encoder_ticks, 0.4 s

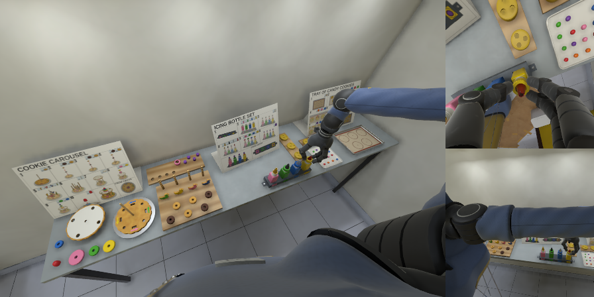R joints 95 79 -121 105 -64 -4 -134, 560 -625 121, -3 3 -100, -37 -93 -1, 24, tips 0 -24 177, 15 22 178, -15 24 178. Torso joints 873. Base. Head -15 50. Camera 137 -21 885, 61 -16 -77, -26 -97 0
3129,2949,666,3245,1314,2002,522,24,0,-24,177,15,22,178,-15,24,178,873,0,0,2048,1879,2618

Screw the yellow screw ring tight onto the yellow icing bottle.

3113,2962,684,3243,1328,2006,1032,9,0,-11,173,15,14,175,-15,13,175,873,0,0,2048,1880,2618
